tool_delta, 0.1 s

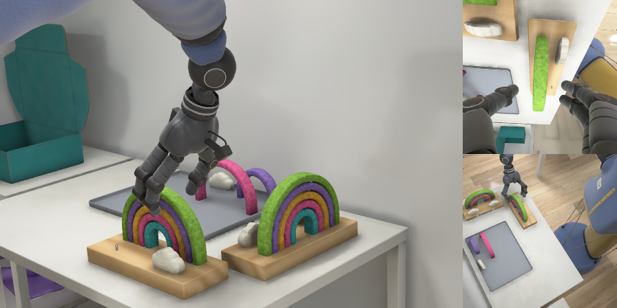R -131 438 1298, -34 89 30, -68 -1 -73, 79, tips 0 -52 176, 15 50 178, -15 50 178. Camera 1389, -2 27 96, 100 6 0

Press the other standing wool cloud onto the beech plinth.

R500500500500500500503t500499500i500502500m500502500
